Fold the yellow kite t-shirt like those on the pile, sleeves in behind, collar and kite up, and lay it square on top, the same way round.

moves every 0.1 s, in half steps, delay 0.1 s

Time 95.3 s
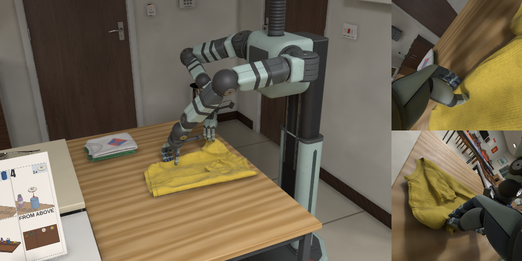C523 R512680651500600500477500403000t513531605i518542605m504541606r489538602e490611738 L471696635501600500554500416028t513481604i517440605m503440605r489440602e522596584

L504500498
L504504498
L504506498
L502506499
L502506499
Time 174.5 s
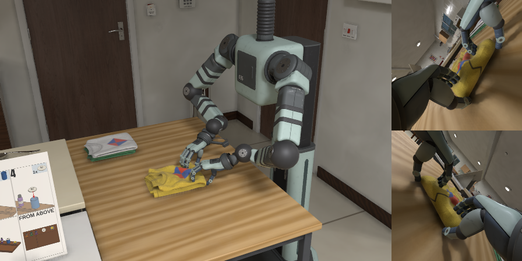C523 R489695618471591469439458433046t512510605i517568605m504569605r489569602e492644706 L499694592458591502591542497046t513490604i518431605m503431605r489431603e563639532

R500500500 Lt500501501
Rt500500499
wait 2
R500502500 Lt500502500
R500504500t500500501
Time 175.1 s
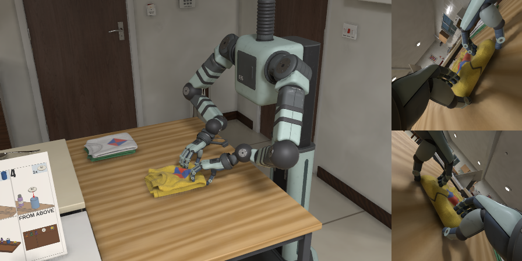C523 R489695618471591469439458433046t513510604i517568605m504569605r489569602e492644706 L499694592458591502591542497045t513490605i518431605m503431605r489431603e563639532

R499504498
L502504499
hold
R500504500t500498500
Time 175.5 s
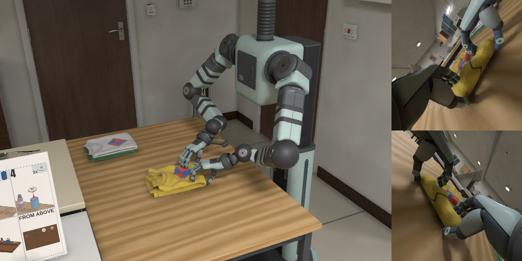C523 R489695618472591469439458433045t512511605i517568605m504569605r489569602e492644706 L499694592458591502590543497045t513489605i518431605m503431605r489431603e563639532

hold
L502506499
Rt500497500
Lt500503500
Rt500496500
hold
R500504500t500502500i500497500m500497500r500497500 L500506500t500498500i500503500m500503500r500503500
Rt500504500i500495500m500495500r500495500 Lt500496500i500505500m500505500r500505500
R497506499t500505500 L497506499r500505500
R497504497i500495500m500495500r500495500 L495506498t500496500i500505500m500505500r500506500
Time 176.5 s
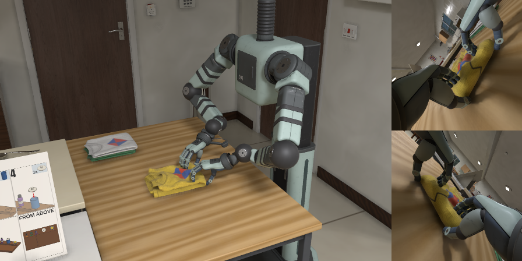C523 R489695617472591469439458433043t512512604i517567605m504568605r489568602e492644706 L499694592458591502591542497044t513489605i517433605m503432605r489433603e563639532

R496504495t500503500i500495500m500495500r500495500 L493506499t500496500i500505500m500505500r500506500
R496504495t500503500i500495500m500495500r500495500 L493506499t500496500i500505500m500505500r500506500
R496504495t500503500i500495500m500495500r500495500 Lt500496500i500506500m500505500r500506500
R496504495i500495500m500495500r500495500 L496504500t500497500i500506500m500505500r500506500
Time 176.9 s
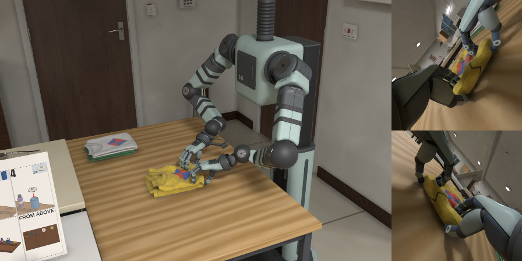C523 R488696617472591469439458433030t513518604i517560605m504561605r489561602e491644706 L497695592458591502590542497030t513482604i517439605m504439605r489441603e562639532

R497504497t500503501i500495500m500495500r500495500 L494504501t500497500i500506500m500505500r500506500
R495504498i500495500m500495500r500494500 L493504499t500497500i500506500m500505500r500506500
R495504498t500503501i500495500m500495500r500494500 L496504500t500497500i500506500m500505500r500506499
R495506498500500500500t500504500i500495500m500495500r500494500 L496504500t499497501i500506500m500505500r500506499
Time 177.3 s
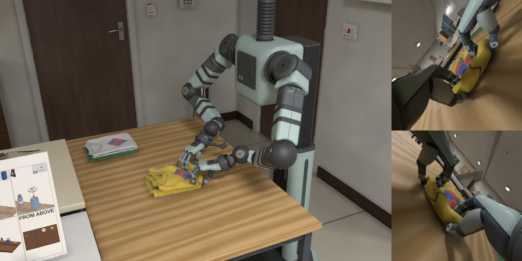C523 R487696616471591469439458433021t513521604i517555605m504555605r489555602e491644705 L496695592457590502590543496020t513478604i517446606m504445605r489448603e561639532

R497506497t499505500i500494500m500495500r500494500 L496504500t499497501i500507500m500505500r500506500
Rt499505500i500494500m500494500r500494500 Lt499496500i500507499m500505500r500505500
R497504499t499505500i500493500m500494500r500494499 L497506499t500494500i500508499m500506500r500505500
Rt499506499i500492499m500493499r500493499 Lt500493499i500509498m500506499r500506500
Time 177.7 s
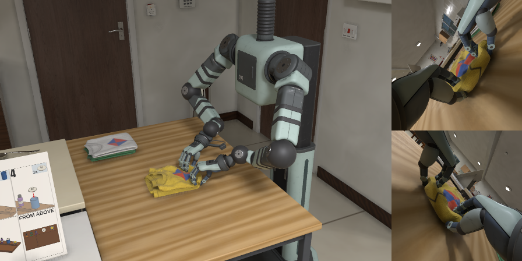C523 R486696615472591469439458433014t513525605i517550606m504551606r489549603e490643704 L495695592457590502590543497013t513476605i518451606m504449606r489455602e561639532

Rt499503499i500491499m500493499r500493499 Lt499498499m500507499r500505500
Ri500491498m500492499 Lt499499499i500503499m500507499r501504500
Rt500509498i500493498m500496498r501495499 Lm500507499
Rt501524492i499487494m500493496 Lm500507499
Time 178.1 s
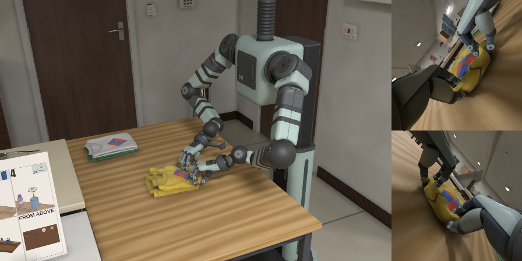C523 R486696615471590468439457433010t513523605i518546607m503547607r489543603e490643704 L495695592457590502590543497009t513476605i518454606m503454606r489460602e560639532

Rt503536484i498480490m501490494r501496500 Lt500493498i499506498m500504498
Rt504541479i497478488m501489493 Lt501479493i498514495m501507496
Rm501489494 Lt503467485i498521490m501511493
Rr502492496 Lt504463481i498523488m501512492
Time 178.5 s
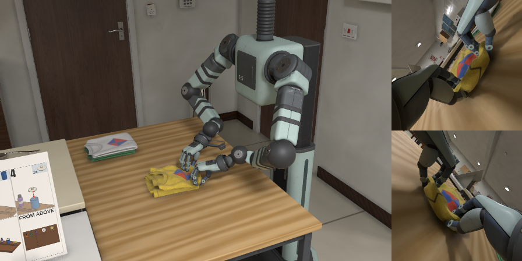C523 R486696615471590468439457433005t514527605i518545606m503545605r489541604e490643704 L495695592457590502590543497007t514475604i517455606m503456606r490461602e560639532

Lt504465482m501512493
Ri497475487 Lt504465482i498523488
Lm501513493
R502500506t504538479r501494497 L504496500i497524488
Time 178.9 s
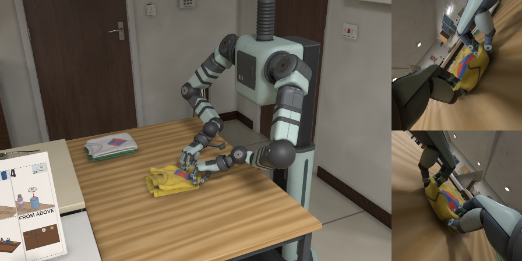C523 R486696615471590468439457433005t514527605i518545606m502544605r490540603e490643704 L495695592457590502590543497004t514473604i518456606m504456606r490461602e560639532

R502488506 L504486500t503465481
R499470503 L502468499m502514493
R496454502m503489495 L497452499t504464481i497525487
R496444500 L495442498
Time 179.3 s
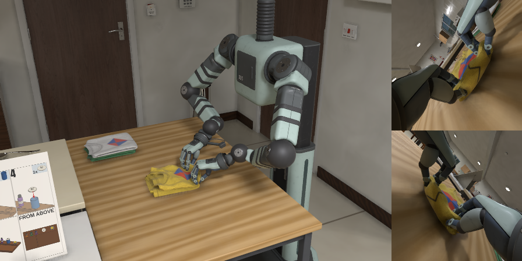C523 R486694615472591469439458433004t515528605i518546606m502543605r490539603e490642705 L495693592457590502590543496003t514472604i518456606m502457606r490461602e560638531

R493442499 L493442499m502514493
R488442497i497474487e485484506 L488440497e495480485
R484444494t503538479e485482506 L484444494t504463480e495478485
R482444493 L480444494m502514492
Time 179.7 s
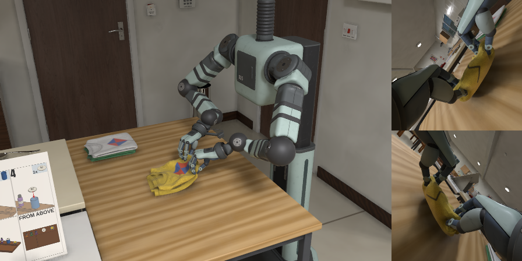C523 R484683614472591469439458433004t515528605i518546606m501542605r490538602e487639706 L493682591458591502590543496003t514473604i518457606m503457606r490461602e559634528

R479446492t503539479 L477446493t504462480
R474446491 L474446491
R474448491 L474448491
R472450490m503489494 L473450492
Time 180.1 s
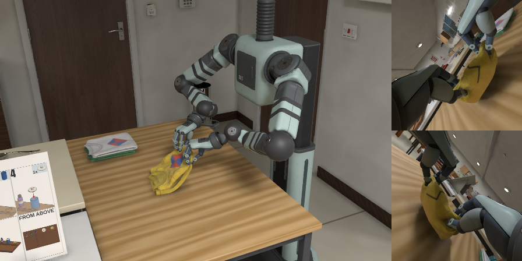C523 R480672613471591469439458433004t515527605i518545606m501542605r490538602e482634706 L489671589458590502590543496003t514473605i518457606m503457607r490461602e557627525

R472452490499498498500 L472450490500498500500
R469452489 L469452489m501515492
R467454490e477436523 L467454490502498499500
R467456490500498500500 L466456491
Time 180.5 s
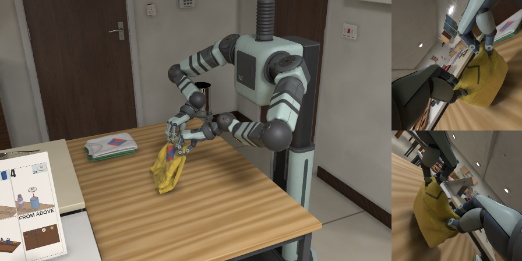C523 R473662610472591468439458433004t515528605i518545606m503543605r490538602e475621709 L482661587457590502590543496003t514473605i518457606m503457607r490461602e554616520

R464460492 L465458489502498499500
R462464493 L465462489
R459466492 L460466489499498498500
R456468493502498499500 L457468491499496498500
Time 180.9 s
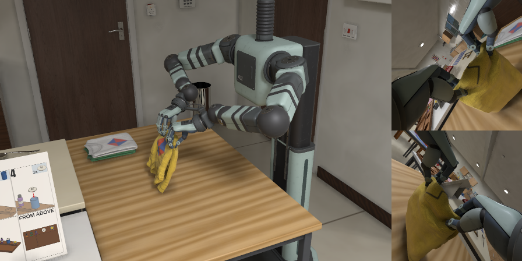C523 R464652608472590468440457432004t515528605i518545606m503542605r490538602e472611711 L473651585457590502590543497003t514473605i518457606m504457607r490461602e550604518

R455470496 L456468493
R452470499500498500500 L455470498502498499500e467484514
R452470499500498500500 L456472499500498500500e468488516
R450472500500498500500 L454474500500498500500e468488521
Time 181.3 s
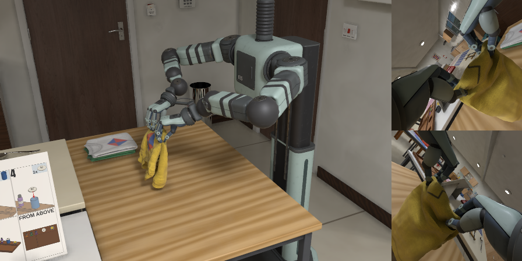C523 R454645607472591468441458432004t515528605i518545606m503542605r490538602e470604710 L464644584457590501590543499003t514473605i518457606m504457607r490461602e543598520

R448474501500498500500 L451474502500498500500e465486520
R449478503500498500500 L449476503500498500500e466490521
R448480505500498500500 L450478504500498500500
R446482506500498500500 L450482504500498500500
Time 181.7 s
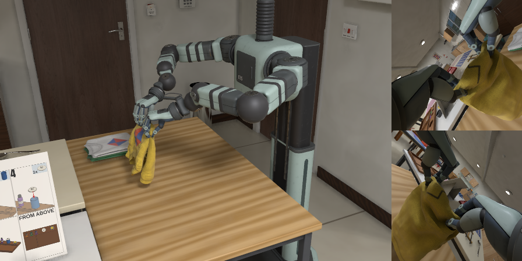C523 R443640607473591468442458431004t515528605i518545606m503542605r490538602e469600711 L453639584457590500590543500003t514473605i518457606m504457607r490461602e536595524

R446484506e498498501 L448486505500498500500
R445486504 L446488506
R446490506500498500500 L446490506500498500500
R444490507 L446490506
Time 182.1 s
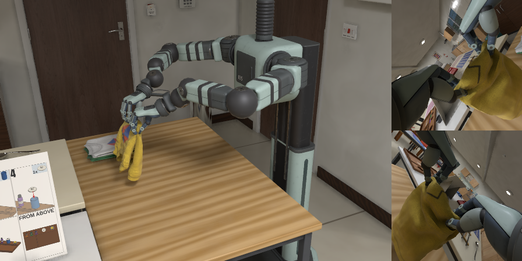C523 R431638608474591467442458430004t515528605i518545606m503542605r490538602e469599711 L441637585458591500591542501003t514473605i518457606m504457607r490461602e529594530

R445492509 L447492508
R446492511 L448492510e469502533
R446492511501500502500 L448492512e467502534
R446494511 L448492512501498502500e469504540
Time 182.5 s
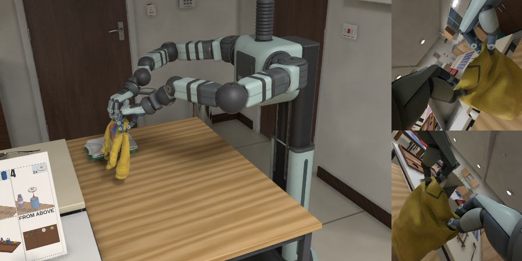C523 R419636609474591467443458429004t515528605i518545606m503542605r490538602e468597709 L430635587458591499591542501003t514473605i518457606m504457607r490461602e523593536

R445494513 L448494512
R451496513500498500500 L453496512500498500500
R457496512e495506483 L459496511
R469496509 L469496509
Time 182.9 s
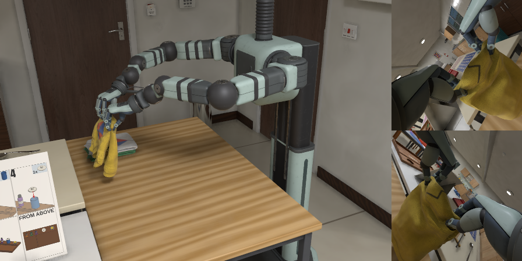C523 R408635612474591467443458429004t515528605i518545606m503542605r490538602e467596707 L418635589458591499591542502003t514473605i518457606m504457607r490461602e517593544

R479498507 L480498504
R490496502 L490496502
hold
hold
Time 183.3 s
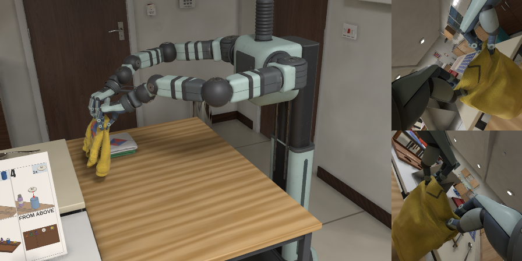C523 R402635613475591467444458429004t515528605i518545606m503542605r490538602e467596705 L413634591458591499591542502003t514473605i518457606m504457607r490461602e513592549

hold
hold
hold
L505498496
